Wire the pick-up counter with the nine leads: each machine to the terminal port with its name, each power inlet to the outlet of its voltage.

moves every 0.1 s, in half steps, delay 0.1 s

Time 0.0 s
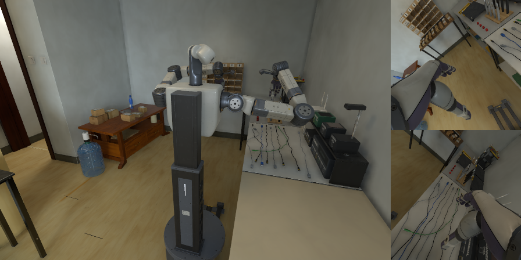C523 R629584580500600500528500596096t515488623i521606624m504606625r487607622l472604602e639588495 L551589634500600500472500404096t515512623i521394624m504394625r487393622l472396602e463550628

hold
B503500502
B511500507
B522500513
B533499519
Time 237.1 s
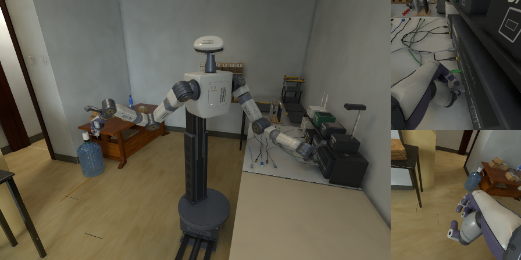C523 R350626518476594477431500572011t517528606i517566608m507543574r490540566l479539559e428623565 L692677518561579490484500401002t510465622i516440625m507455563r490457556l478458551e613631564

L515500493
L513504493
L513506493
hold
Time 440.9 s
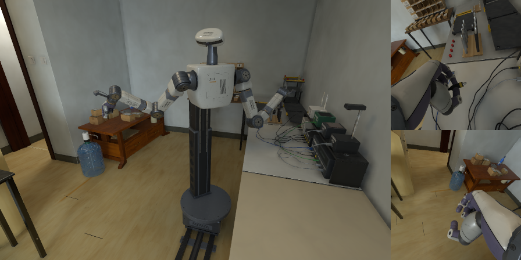C523 R346615564472594482445500583011t517528606i517566608m507543574r490540566l479539559e431612596 L681632651528596504511501401000t517464606i519444607m507454562r490456556l478458551e610633591

L558498427499538504500e509496492
L566502431498534502500
L573514438500526500500t502484490i503516489
L584530442500518500500
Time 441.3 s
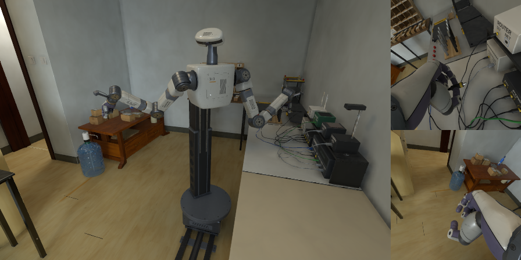C523 R346615564472594482445500583011t517528606i517566608m507543574r490540566l479539559e431612596 L693632636525597497486500401000t517465606i520444608m507454562r490456556l478458551e612632589

L591536445500512500500t503480488i504519487m500501501
L594536450500510500500t503478485i505521484
L585528458500506500500t504475482i506523481
L575516468t504472479i506525478
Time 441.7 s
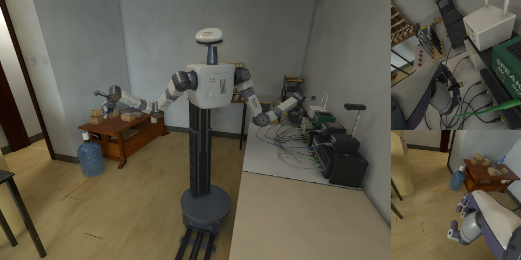C523 R346615564472594482445500583011t517528606i517566608m507543574r490540566l479539559e431612596 L713639624524597495476501403000t518464605i519445607m507455563r490456556l478458551e621627587

L561508479500502498500t505470477i507527475
L546508486
L531510492
L519510494t504475481i507526478m500499499
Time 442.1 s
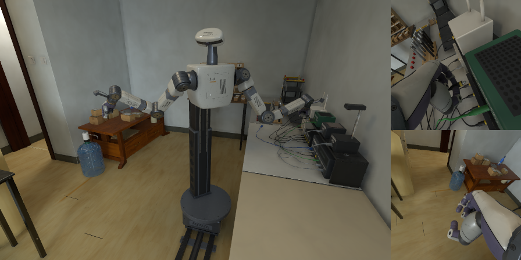C523 R346615564472594482445500583011t517528606i517566608m507543574r490540566l479539559e431612596 L723641621524597495476501403000t518463605i519443608m507455563r490456556l478458551e627623586

L511506496t503479484i506524481m500499498r499499498l500499499
Lt502482488i505521485m500499497l500499498
Lt501486491i504517489
Lt500487492i503515490m499500500l501500500
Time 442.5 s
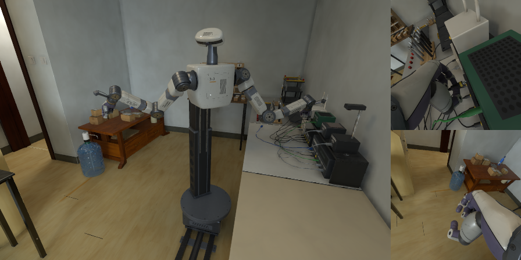C523 R346615564472594482445500583011t517528606i517566608m507543574r490540566l479539559e431612596 L725642620524597495476501403000t518463606i519444608m507454560r490456554l478457549e629622586

Lt501487492m500500502r500500501l500500501
hold
L506500499499502504500
L510500498500504508500
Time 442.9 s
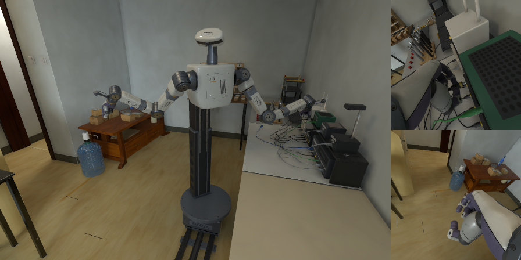C523 R346615564472594482445500583011t517528606i517566608m507543574r490540566l479539559e431612596 L725642620524597494476501403000t518464606i519444608m507454562r490456555l477457550e629622586

L514498497
L511500496
L511500496
L509500496
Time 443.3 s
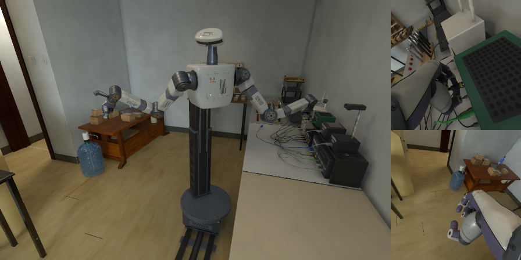C523 R346615564472594482445500583011t517528606i517566608m507543574r490540566l479539559e431612596 L727642620521598494474499403000t518464606i519444608m507454562r490456555l477457550e632620587

Lt502484491i503517489m500501501r500501500l501501501
Lt503481488i504519486
Lt504478485i505522483
Lt505475483i506524481
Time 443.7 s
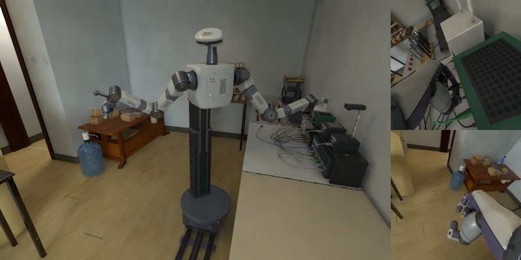C523 R346615564472594482445500583011t517528606i517566608m507543574r490540566l479539559e431612596 L728642619521598494474500403000t517464605i519444607m507455563r490457556l478458551e632620587

Lt505473480i507526478
L506502499t505471476i507528474
L507502496t506470476i508529474
L511500496
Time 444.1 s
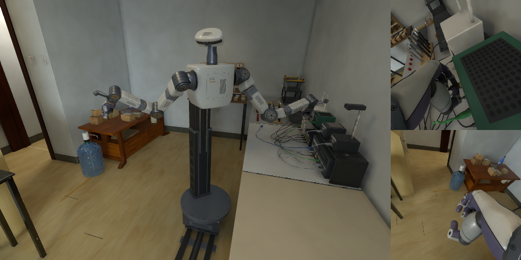C523 R346615564472594482445500583011t517528606i517566608m507543574r490540566l479539559e431612596 L728642619521598494474500403000t517463605i519444608m507455563r490457556l478458551e632620587

L513500495i508530473
L517500494
L517500494
L517500492
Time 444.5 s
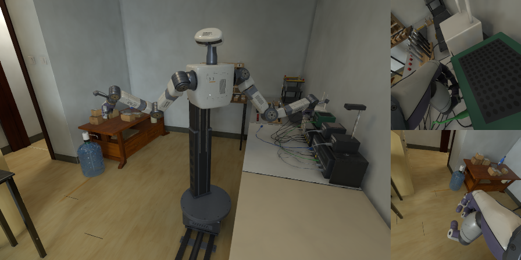C523 R345616564472594482445500583011t517528606i517566608m507543574r490540566l479539559e431612596 L729642619521598494474499403000t515462605i518443608m507455563r490457556l478458551e633619587

hold
hold
L519502492
L520500490
hold
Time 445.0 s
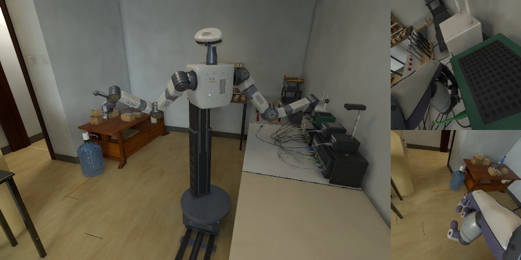C523 R345616564472594482445500583011t517528606i517566608m507543574r490540566l479539559e431612596 L730642619521598494474499403000t513461605i518442608m507455563r490457556l478458551e634618587

hold
hold
L518500488
L520500486
hold
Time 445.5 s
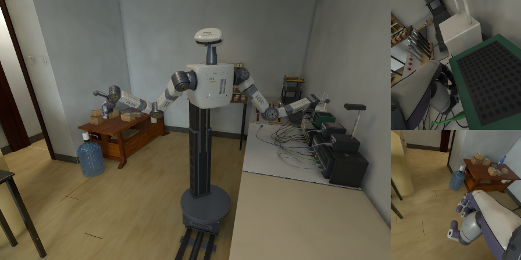C523 R345616564472594481445500583011t517528606i517566608m507543574r490540566l479539559e431612596 L730642618521598494475499403000t512461605i518442608m507455563r490457556l478458551e634618587

hold
hold
L516502489497502486500e489510504
L514502489492502471500
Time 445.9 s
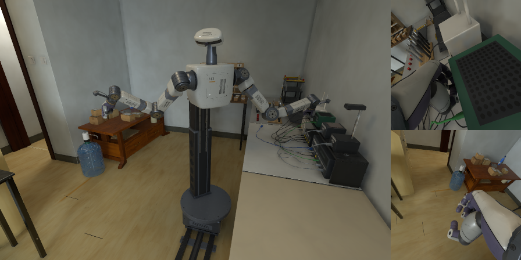C523 R345616564472594481445500583011t517528606i517566608m507543574r490540566l479539559e431612596 L730642618521598494475499403000t512460604i518442608m507455563r490457556l478458551e635618586

L512502487488502464500
L510502488488502464500
L508500488488502462500
L508498490490502463500
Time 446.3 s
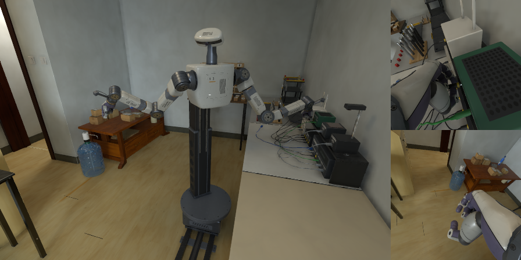C523 R345615564472594481445500583011t517528606i517566608m507543574r490540566l479539559e431612596 L731642618544589487474498403000t512460604i518441608m507455563r490457556l478458551e623625586

L508494490493502477500
L512492487498502488500
L518490486
L519490484
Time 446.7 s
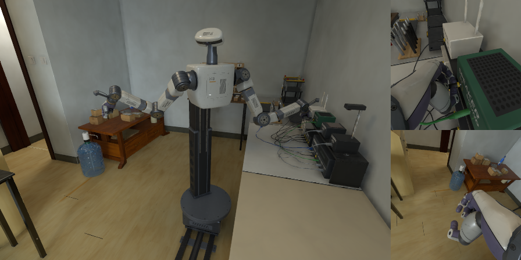C523 R346615564472594481445500583011t517528606i517566608m507543574r490540566l479539559e431612596 L732642617555582483474498403000t512460604i518440608m507455563r490457556l478458551e620627586

hold
L518490486
hold
hold
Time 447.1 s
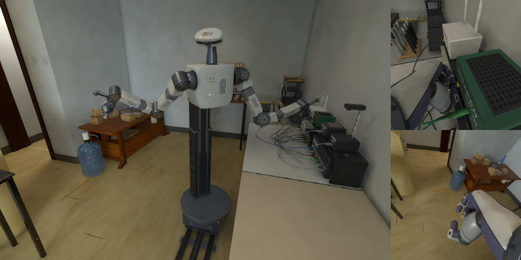C523 R345615564472594481445500583011t517528606i517566608m507543574r490540566l479539559e431612596 L732642617555582483474498403000t512459604i518439609m507455563r490457556l478458551e620627586

L514490489
L512488489
hold
hold
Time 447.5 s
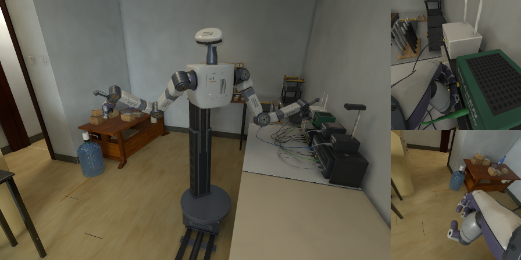C523 R346615564472594481445500583011t517528606i517566608m507543574r490540566l479539559e431612596 L732642617555582483474498403000t512459604i518439609m507455563r490457556l478458551e620627586

hold
L509490492
L503492495
L500494498
L496496499
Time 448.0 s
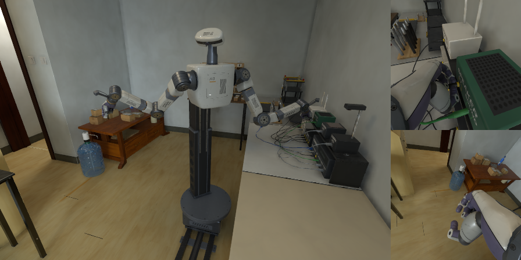C523 R346615564472594482445500583011t517528606i517566608m507543574r490540566l479539559e431612596 L732642617556581483474498404000t513459604i518439609m507455563r490457555l478458551e620627586

L496496499
hold
hold
L498498500500500500500
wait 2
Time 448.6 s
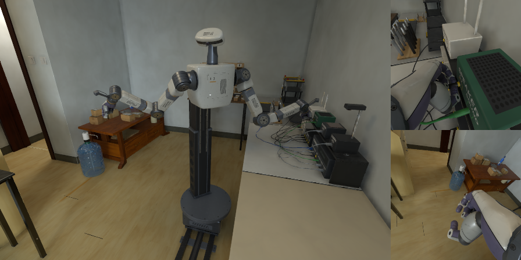C523 R346615564472594482445500583011t517528606i517566608m507543574r490540566l479539559e431612596 L731642617556581483473498404000t515459604i518439609m507455563r490457555l478458551e619628586

hold
L500500500
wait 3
Lt508475478
Lt506482487i506526482m500501503r500501502l500501501
Lt504498498i502509494m500502507r500502506l501501503
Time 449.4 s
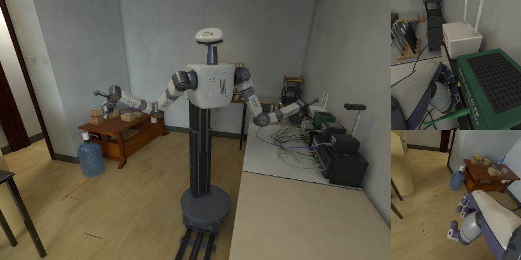C523 R346615564472594482445500583011t517528606i517566608m507543574r490540566l479539559e431612596 L731642617556581483473498404000t515459604i518439609m507455563r490457555l478458551e619628586

Lt503511502i500496499m500501507r500503507l501502507
Lt503512502i499493499m500500506r500501507l501501505
Lt502512503i499492500m499500505
Lt500505501i499496501r500500503l500500502
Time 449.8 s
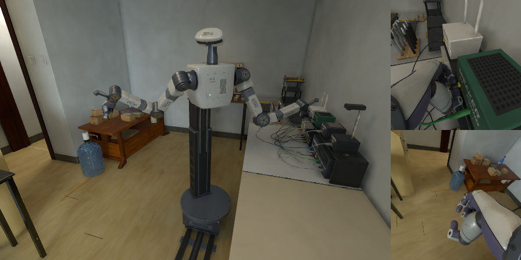C523 R346615564472594482445500583011t517528606i517566608m507543574r490540566l479539559e431612596 L732642617556581483473498404006t517468606i518437607m507457570r490460563l479461557e619628586

Lt500500499i500500501r500500503
L500502500t499499499i500501500m500499502r500500503l500500502
hold
hold
Lm500499502
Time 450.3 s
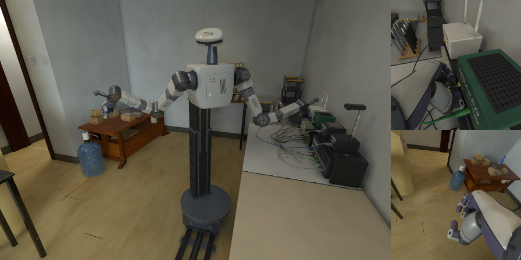C523 R346615564472594482445500583011t517528606i517566608m507543574r490540566l479539559e431612596 L731642617556581483474498404012t517472606i517434608m506456574r490460567l478460559e619628586

L500500502
L498494500
L496486501
L486476503m500501500r500500499
L473466508m500501499
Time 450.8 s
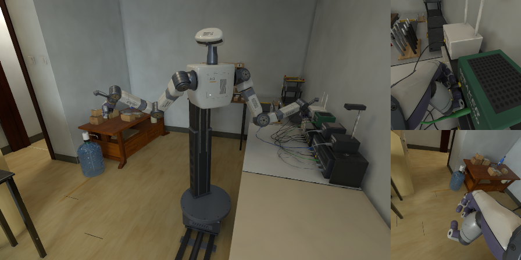C523 R346615564472594482445500583011t517528606i517566608m507543574r490540566l479539559e431612596 L731640617556581483473498404012t517472606i517434608m506456575r490460567l478460559e619628586

L454462514
L440460518
L443468520
L456478515
